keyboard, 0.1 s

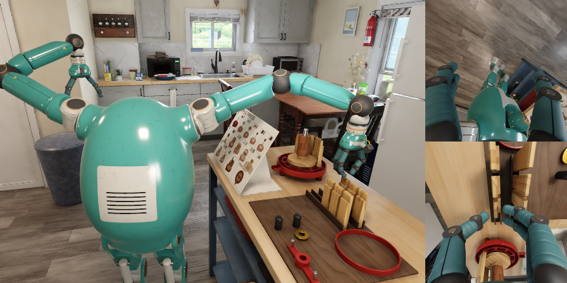R 474 440 857, 0 100 0, -98 0 -22, 23, tips 0 -21 146, 12 19 147, -12 20 147. L -591 267 1255, 0 100 0, 76 0 65, 126, tips 0 75 145, 12 -74 147, -12 -74 147. Base. Camera 605, 0 36 93, 100 -1 0

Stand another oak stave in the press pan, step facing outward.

R> d1 f8
